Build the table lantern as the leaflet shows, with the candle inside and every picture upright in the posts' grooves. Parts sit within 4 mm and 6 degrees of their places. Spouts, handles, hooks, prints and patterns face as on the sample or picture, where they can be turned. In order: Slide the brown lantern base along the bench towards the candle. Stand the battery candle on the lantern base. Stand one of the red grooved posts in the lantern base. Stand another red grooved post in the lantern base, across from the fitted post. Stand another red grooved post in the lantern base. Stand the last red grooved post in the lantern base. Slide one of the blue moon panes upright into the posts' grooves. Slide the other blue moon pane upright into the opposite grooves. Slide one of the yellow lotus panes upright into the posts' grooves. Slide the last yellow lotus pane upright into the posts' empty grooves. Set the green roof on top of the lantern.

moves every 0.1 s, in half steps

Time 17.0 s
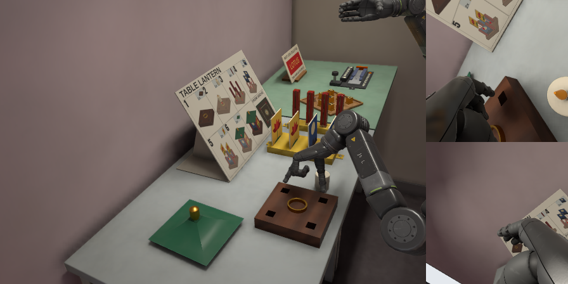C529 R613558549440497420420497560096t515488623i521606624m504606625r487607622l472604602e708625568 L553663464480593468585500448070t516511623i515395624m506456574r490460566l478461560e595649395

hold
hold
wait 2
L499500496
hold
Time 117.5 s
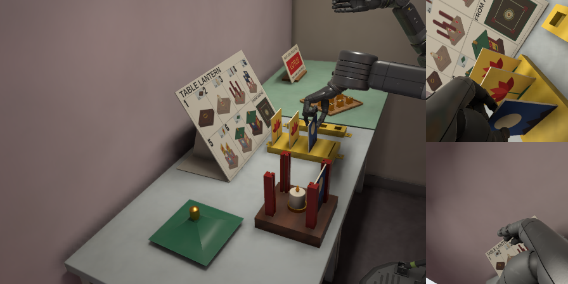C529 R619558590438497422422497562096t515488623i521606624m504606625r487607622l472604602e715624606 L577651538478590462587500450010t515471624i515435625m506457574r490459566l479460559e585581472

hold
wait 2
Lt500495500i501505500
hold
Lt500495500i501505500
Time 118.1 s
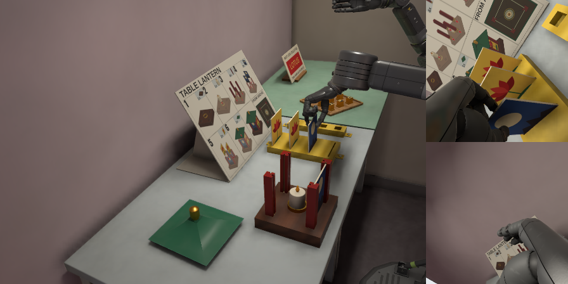C529 R619558590438497422422497562096t515488623i521606624m504606625r487607622l472604602e715624606 L577651537478590462587500450005t515468624i516438626m506457574r490459566l479460559e584581472

Lt500495500i500505500
Lt500496500i500505500
Lt500495500i500505500
Lt500495500i501506500
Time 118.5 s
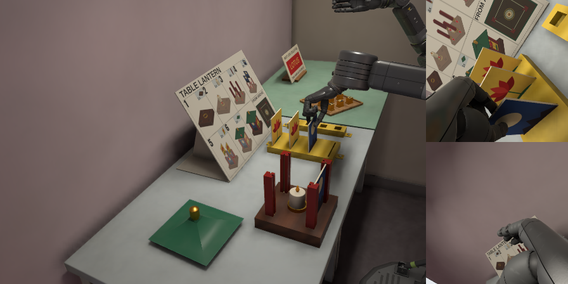C529 R619558590438497422422497562096t515488623i521606624m504606625r487607622l472604602e715624606 L577651537478590462587500450000t515463625i516444626m506457574r490459566l479460559e584581472

Lt500495500i501506500
Lt500497499i501504499
Lt500495498i501506498r500500499l500500499
Lt501490496i501508496m500500497r500500497l500500497
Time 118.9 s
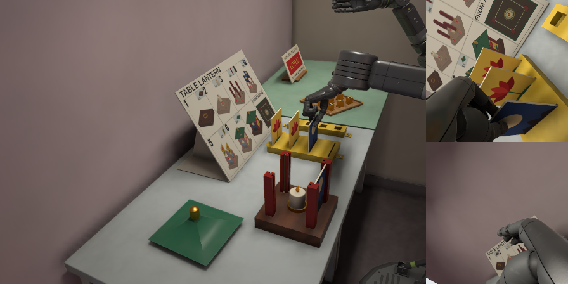C529 R619558590438497422422497562096t515488623i521606624m504606625r487607622l472604602e715624606 L577651537478590462587500450000t515463625i517448626m506457574r490459566l479460559e584581472

Lt501485495i501508496
Li501507497m500500497r500500497
L501488498t501487496i501507497m500500497r500500497l501499498
L501470498m500500497l501499498e502480499
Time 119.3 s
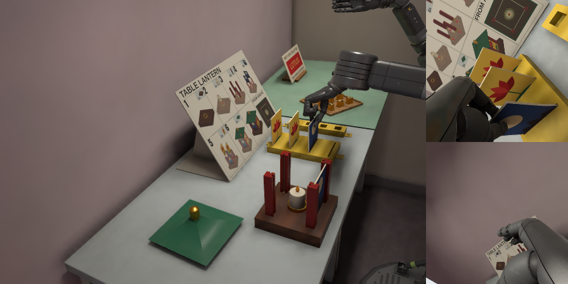C529 R619558590438497422422497562096t515488623i521606624m504606625r487607622l472604602e715624606 L577651537478590462587500450000t515462625i517449625m506457570r490460562l479460556e584581472

L499450496m500500497r500500497l500499498e503466495
L498438493e501462488
L484430481502500501500t502487495m500500497r500500497l500500498e495464474
L465426462501498502500e488460453
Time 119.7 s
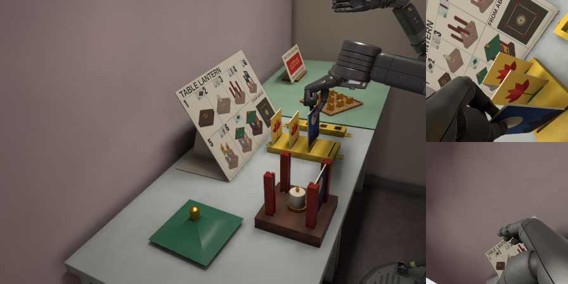C529 R619558590438497422422497562096t515488623i521606624m504606625r487607622l472604602e715624606 L576639536478590463587501450000t515463625i517449625m506457567r490460559l479459554e584573468

L449432445i501506497m500500497r500499498l500499498e482462435
L437436435e482466427
L433444432501500502500e484472421
L432448430i501506497m500499499r499499499l500500499e487478418
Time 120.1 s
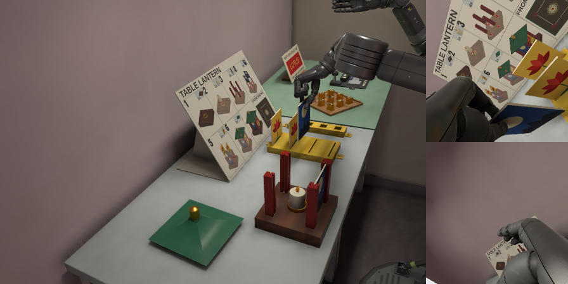C529 R619558590438497422422497562096t515488623i521606624m504606625r487607622l472604602e715624606 L563626524477590463587502451000t515463625i517450625m506457564r491459557l478458552e581566453

L435450427e489482416
L436452423501498502500e493486417
L441454420i501506497m500499499r500499499e498488417
L444456415e501492411
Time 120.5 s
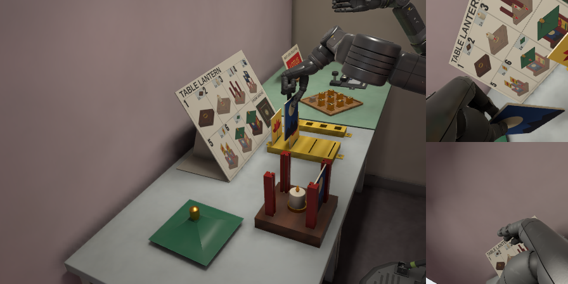C529 R619558590438497422422497562096t515488623i521606624m504606625r487607622l472604602e715624606 L550616508476590464588504452000t515463625i517450625m506455563r490458556l478458551e579563435

L450460410501500502500e506496410
L453460406e510498408
L460464402501498502500e516500409
L467464400501498502500
